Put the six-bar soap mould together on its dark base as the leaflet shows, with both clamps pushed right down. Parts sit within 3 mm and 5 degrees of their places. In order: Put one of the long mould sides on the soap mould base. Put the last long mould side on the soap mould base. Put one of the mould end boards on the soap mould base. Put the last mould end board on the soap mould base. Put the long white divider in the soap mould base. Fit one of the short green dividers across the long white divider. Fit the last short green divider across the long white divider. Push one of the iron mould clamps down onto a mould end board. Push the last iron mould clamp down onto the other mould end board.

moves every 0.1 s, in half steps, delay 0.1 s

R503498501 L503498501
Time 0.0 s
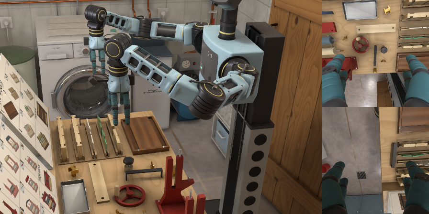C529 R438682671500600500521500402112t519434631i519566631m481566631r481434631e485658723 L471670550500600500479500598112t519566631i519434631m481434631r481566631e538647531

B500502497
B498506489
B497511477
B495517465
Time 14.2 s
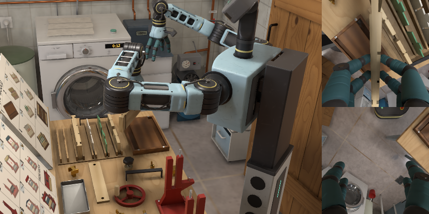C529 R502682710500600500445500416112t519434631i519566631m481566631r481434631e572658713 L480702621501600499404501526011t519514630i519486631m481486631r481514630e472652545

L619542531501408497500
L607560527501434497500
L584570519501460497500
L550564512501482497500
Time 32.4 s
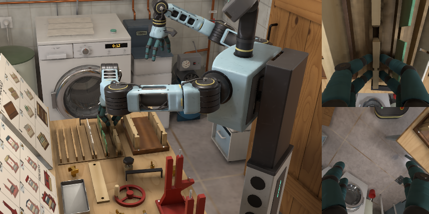C529 R502682710500600500445500416112t519434631i519566631m481566631r481434631e572657713 L455727630500600500404500473010t519514631i519488631m481488632r481514631e471661555

L501472497t500479490i500531481m500532480r500470482
L504444498500504500500t500479488i500532479m500533478r500468479
L510414502500524500500t500480489i500531480m500532479r500469480
L518400508500548500500
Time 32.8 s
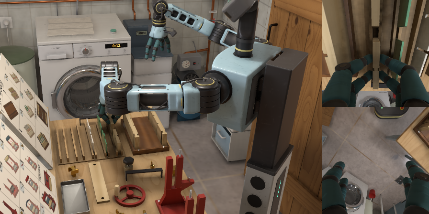C529 R502682710500600500445500416112t519434631i519566631m481566631r481434631e572657713 L455723630500600500404500473006t519512630i519490630m481490631r481512630e471660555

L528412515500574500500
L537434521500592500500
L543458525499602498500
L548474528499604498500
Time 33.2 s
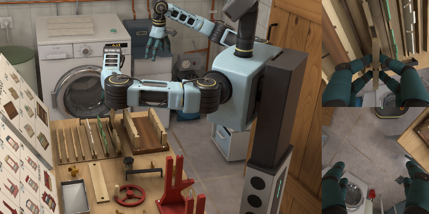C529 R502682710500600500445500416112t519434631i519566631m481566631r481434631e572657713 L459708632500600500400500510005t519511630i519490630m481490631r481512630e471654556

L551484529499606498500
L553490530500606500500
L557494533500606500500
L561498533500600500500
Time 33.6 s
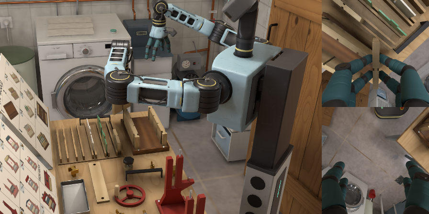C529 R502682710500600500445500416112t519434631i519566631m481566631r481434631e572657713 L467705637501600499425501566005t519511630i519490630m481490631r481512630e471653561

L568502539500582500500
L573506541500558500500
L561512533502532499500
L541514522e506502526
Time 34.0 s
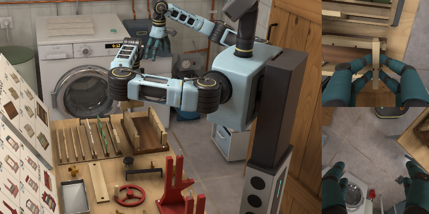C529 R502682710500600500445500416112t519434631i519566631m481566631r481434631e572657713 L478705644500600498468502595005t519511630i519490630m481490631r481512630e473654568

L521512509
hold
hold
L501500497500500500500
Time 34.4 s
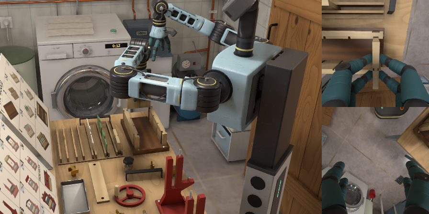C529 R502682710500600500445500416112t519434631i519566631m481566631r481434631e572657713 L483707647501600499473501596005t519511630i519490630m481490631r481512630e473654571

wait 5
L500498496
hold
hold
hold
hold
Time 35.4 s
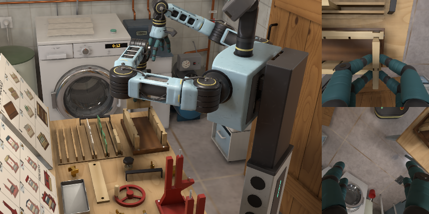C529 R502682710500600500445500416112t519434631i519566631m481566631r481434631e572657713 L483707647501600499473501596005t519511630i519490630m481490631r481512630e473654571

L501502497
L501506497502502499500
L501512497
L501512497
L501514497
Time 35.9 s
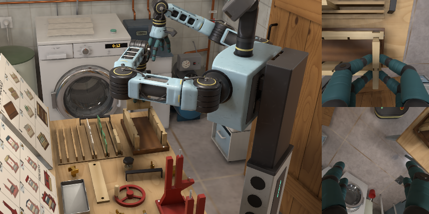C529 R502682710500600500445500416112t519434631i519566631m481566631r481434631e572657713 L483709647501600499474501597005t519511630i519490630m481490631r481512630e473655571

L501512497
L501512497
L501512497
L501514497
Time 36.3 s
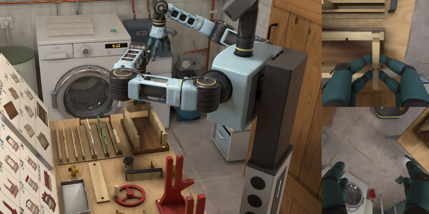C529 R502682710500600500445500416112t519434631i519566631m481566631r481434631e572657713 L483711647501600499474501597005t519511630i519490630m481490631r481512630e473656571

L501514497
L502514499
L502512499
L501512497
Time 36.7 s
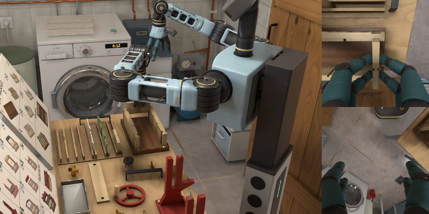C529 R502682710500600500445500416112t519434631i519566631m481566631r481434631e572657713 L483714647501600499474501597005t519511630i519490630m481490631r481512630e473657571

L501512497
L501514497
L501514497
L501514497
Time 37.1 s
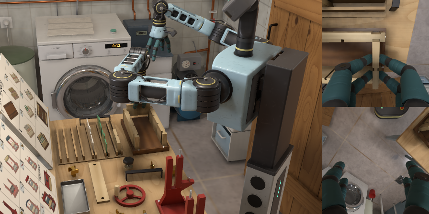C529 R502682710500600500445500416112t519434631i519566631m481566631r481434631e572657713 L483716647501600499474501597005t519511630i519490630m481490631r481512630e473658571

L501512497
L502512499
L502512499
L502514499
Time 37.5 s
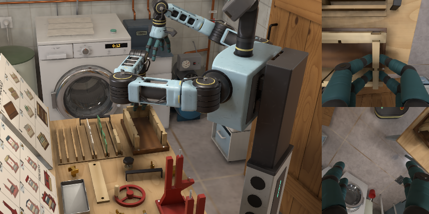C529 R502682710500600500445500416112t519434631i519566631m481566631r481434631e572657713 L483719647501600499474501597005t519511630i519490630m481490631r481512630e473659571

L501514497
L501514497
L501512497
L501512497
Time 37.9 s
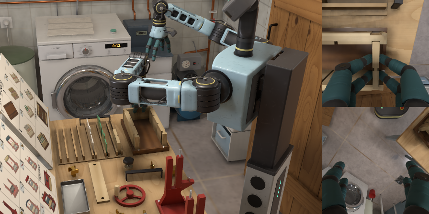C529 R502682710500600500445500416112t519434631i519566631m481566631r481434631e572657713 L483721647501600499474501597005t519511630i519490630m481490631r481512630e474660571

L501512497
hold
L501504497
hold
hold
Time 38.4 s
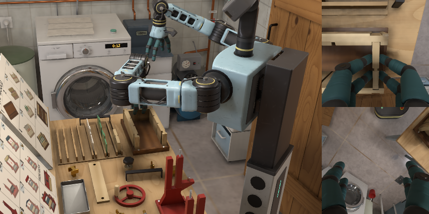C529 R502682710500600500445500416112t519434631i519566631m481566631r481434631e572657713 L483723647501600499474501597006t519512630i519490630m481490631r481512630e474661571

L501502497t500490496i500517492m500517492r500483492
L501500497t500500501i500501500m500501500r500501500
L501498497t500502500i500498500m500498500r500502500
L501494497t500504500i500496500m500496500r500504500
L501472497t500509500i500490500m500489500r500508500
L498448490500502500500t500511500i500489500m500488499r500509500
L483440455500518500500t500506501i500492500m500492500r500507500
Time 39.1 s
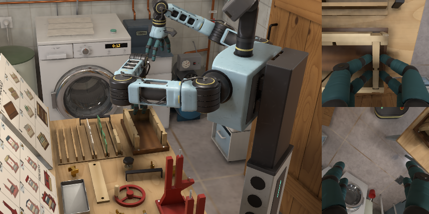C529 R502682710500600500445500416112t519434631i519566631m481566631r481434631e572657713 L483721647501600499474501597015t519516630i519485631m481485631r481516631e473660571

L468450418500538500500r500503500
L461470401500564500500
L463486405500586500500
L467496416500600500500
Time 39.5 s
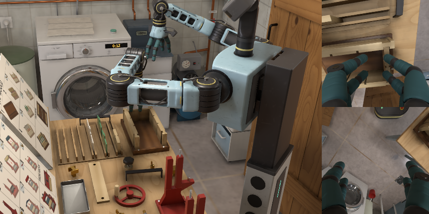C529 R502682710500600500445500416112t519434631i519566631m481566631r481434631e572657713 L479713636501600500493500600029t519523631i519478631m481477631r481522631e471657560

L470500423498606501500
L472500427498606501500
L472502427498606501500
L471504425500606500500e511494428
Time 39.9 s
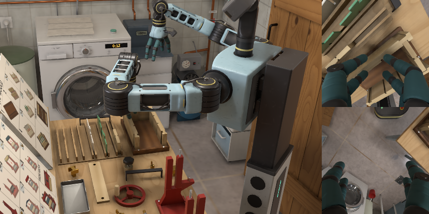C529 R502682710500600500445500416112t519434631i519566631m481566631r481434631e572657713 L473713623500600500551500586029t519522631i519478631m481477631r481522631e471656546

L470506423500604500500
L467512414500586500500
L465522411500564500500
L472530427500538500500
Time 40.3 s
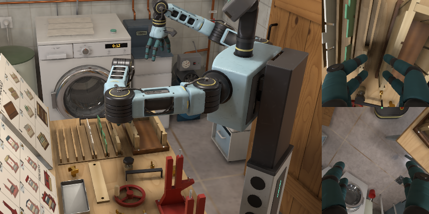C529 R502682710500600500445500416112t519434631i519566631m481566631r481434631e572657713 L468714610500600500590500543029t519522631i519478631m481477631r481522631e474656533

L483532453
L493524479
hold
hold
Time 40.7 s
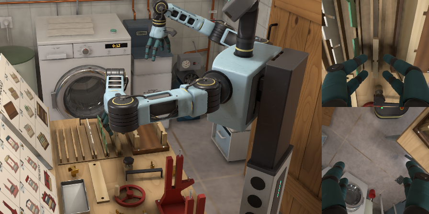C529 R502682710500600500445500416112t519434631i519566631m481566631r481434631e572657713 L464719600500600500596500527029t519522631i519478631m481477631r481522631e477657525

hold
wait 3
L503498501
hold
L503498501
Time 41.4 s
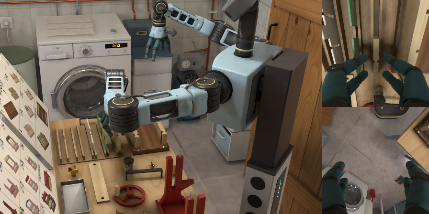C529 R502682710500600500445500416112t519434631i519566631m481566631r481434631e572657713 L464719600500600500596500527029t519522631i519478631m481477631r481522631e477658525

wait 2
L503510501t499495500i500504500m500505500r500496500
L504522500
L504532500t500495500i500504500m500505500
L504534500t500495500i500504500m500505500r500496500
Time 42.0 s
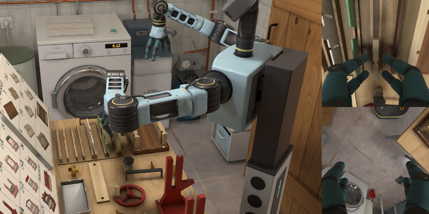C529 R502682710500600500445500416112t519434631i519566631m481566631r481434631e572657713 L464722600500600500596500527022t518518631i519480631m481481631r481520631e477659525

L502528499t500495500i500504500m500505500r500496500
L502518499t500495500i500504500m500505500r500496500
L502510499t500495500i500504500m500505500r500496500
Lt500495500i500504500m500505500r500496500
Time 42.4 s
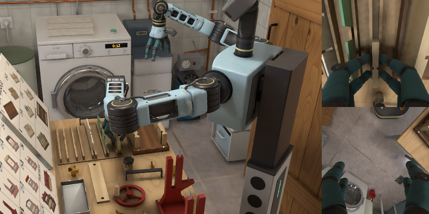C529 R502682710500600500445500416112t519434631i519566631m481566631r481434631e572657713 L464726600500600500596500527013t518513631i519484631m481486631r481516631e477660526

Lt500500499i500504501m500501500r500496501
Lt500501499i500502500r500496500
Li500499500m500500499r500496500
L502494499t500490497i500512495m500514494r500489495
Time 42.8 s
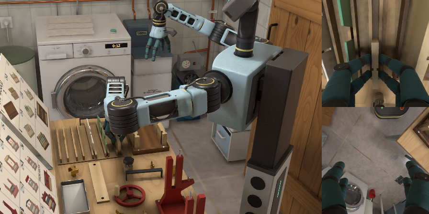C529 R502682710500600500445500416112t519434631i519566631m481566631r481434631e572657713 L464727600500600500596500527010t519513631i519486632m481486632r481513631e477660526

L502472499t500482492i500525487m500527486r500477487
L504442498500498500500t500476488i500534479m500535478r500468479
L517408499500490500500
L532388500500476500500r500470480
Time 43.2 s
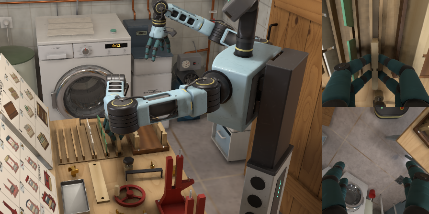C529 R502682710500600500445500416112t519434631i519566631m481566631r481434631e572657713 L464723600500600500596500527006t519510630i519488631m481488631r481510630e477659525

Re497498499 L548404500498448501500e501468497
L556434499498422501500e500476500
L560464499498402501500e499484503
L563480500497396499500e497494503
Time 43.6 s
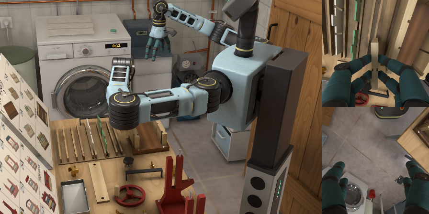C529 R502682710500600500445500416112t519434631i519566631m481566631r481434631e572657713 L470707600499600500586501550005t519510630i519488631m481489631r481510630e478654524

L563490500499394498500e498492510
L565496499499394498500
L565498499500394500500
L565500499499396498500
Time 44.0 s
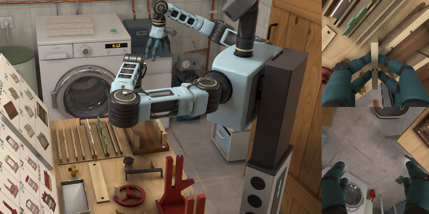C529 R502682710500600500445500416112t519434631i519566631m481566631r481434631e572657713 L481704600499600499541501591005t519510630i519488631m481489631r481510630e478652524

L565502499499408498500
L562506498497422499500
L551512498497448499500
L537514500499472498500
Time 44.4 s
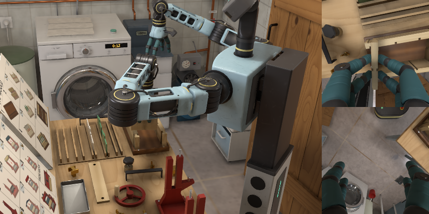C529 R502682710500600500445500416112t519434631i519566631m481566631r481434631e572657713 L492705600500600499486501599005t519510630i519488631m481489631r481510630e477653526

L522512500
hold
hold
L504500498500500500500
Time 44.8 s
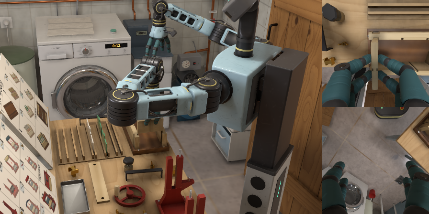C529 R502682710500600500445500416112t519434631i519566631m481566631r481434631e572657713 L496707600501600498474502597005t519510630i519488631m481489631r481510630e476653527

hold
L502498499
L502500499
L500504500499502503500
L503510501497502503500
L503512501
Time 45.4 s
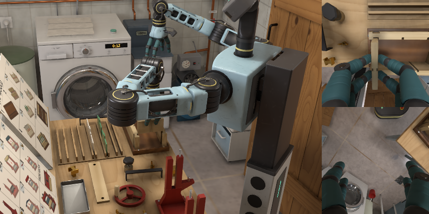C529 R502682710500600500445500416112t519434631i519566631m481566631r481434631e572657713 L496708600500600498474502597005t519510630i519488631m481489631r481510630e476654528

L502514499
L502514499
L501514497
L502512499r500471481
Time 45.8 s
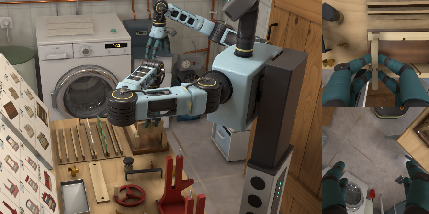C529 R502682710500600500445500416112t519434631i519566631m481566631r481434631e572657713 L496710600499600497475503597005t519510630i519488631m481489631r481510630e476654528

L502512499
L502512499
L502514499
L502514499
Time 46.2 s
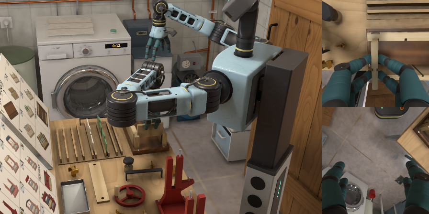C529 R502682710500600500445500416112t519434631i519566631m481566631r481434631e572657713 L496712600499600497475503597005t519510630i519488631m481489631r481510630e476655528

L502514499
L502512499
L502512499
L502512499
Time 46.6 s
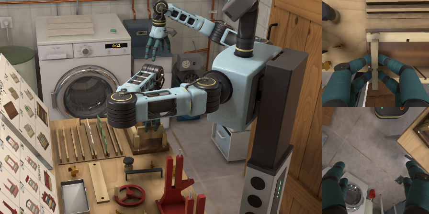C529 R502682710500600500445500416112t519434631i519566631m481566631r481434631e572657713 L496715600499600497475503597005t519510630i519488631m481489631r481510630e476657529

L502514499
L502514499
L502514499
L504512498
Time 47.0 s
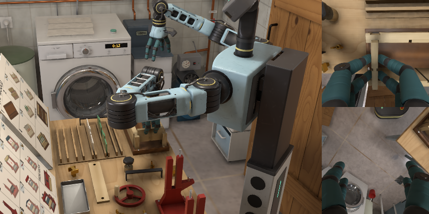C529 R502682710500600500445500416112t519434631i519566631m481566631r481434631e572657713 L496718600499600497475503597005t519510630i519488631m481489631r481510630e476658529

L502512499
L502514499
L501514497
L502514499
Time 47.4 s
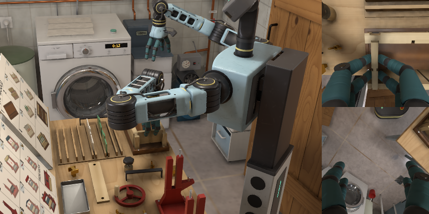C529 R502682710500600500445500416112t519434631i519566631m481566631r481434631e572657713 L496720600499600497475503597005t519510630i519488631m481489631r481510630e476658529

L502512499
L502512499
L502510499
hold
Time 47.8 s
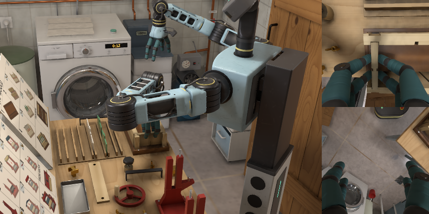C529 R502682710500600500445500416112t519434631i519566631m481566631r481434631e572657713 L496722600499600497475503597005t519510630i519488631m481489631r481510630e476659529

hold
Lr500471482
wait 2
L502502499t500489495i500518492m500518492r500484493
L502500499t500501500i500501500m500501500r500500499
L502498499t500502500i500498500m500498500r500502500
L502494499t500504500i500496500m500496500r500504500
L502472499t500506500i500494499m500494499r500505500e499482503
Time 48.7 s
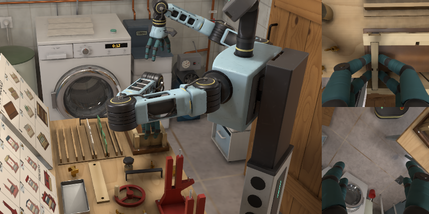C529 R502682710500600500445500416112t519434631i519566631m481566631r481434631e572657713 L496722600500600497475503597009t519512631i519486631m481487631r481512631e476659529

L496448502500502500500t500507500m500494499r500506500
L461440510500514500500t500505501i500497500m500497500
L420450522500532500500
L391470530500558500500
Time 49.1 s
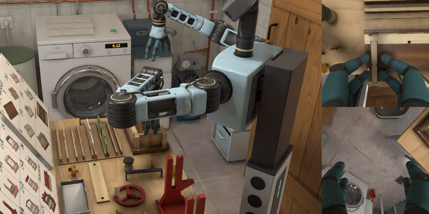C529 R502682710500600500445500416112t519434631i519566631m481566631r481434631e572657713 L494716601499600497477503597021t519518631i519481631m481481631r481518631e476656529

L382484534502582499500
L385494530502598499500
L389498529503604501500
L390498528503606501500
